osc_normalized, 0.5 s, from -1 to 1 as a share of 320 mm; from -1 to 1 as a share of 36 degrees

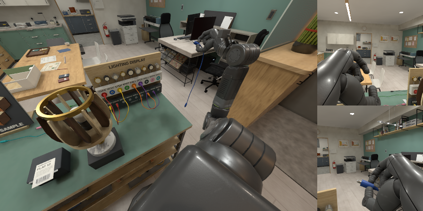R 327 -586 452, 87 -1 -49, 34 -71 62, 1, tips 18 35 107, 18 56 109, 7 46 62, -10 44 56, -22 42 50. L 387 334 453, 38 -79 -48, -79 0 -62, 15, tips 18 -26 107, 17 -68 108, 7 -44 74, -10 -41 66, -21 -39 60. Base. Head -44 45. Camera 48 -57 607, 50 -49 -71, -70 -71 0

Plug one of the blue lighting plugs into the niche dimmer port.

[0.001, 0.004, 0.002, 0.000, 0.000, 0.000, 1.00, 0.000, 0.000, 0.000, 0.000, 0.000, 0.000, 0.000, 0.000, 0.000, 0.000, 0.000, 0.000, 0.000, 0.000, 0.000, 0.001, 0.004, -0.001, 0.000, 0.000, 0.000, 0.69, 0.000, 0.000, 0.000, 0.000, 0.000, 0.000, 0.000, 0.000, 0.000, 0.000, 0.000, 0.000, 0.000, 0.000, 0.000, 0.077, 0.389, 0.034, 0.000, 0.000]
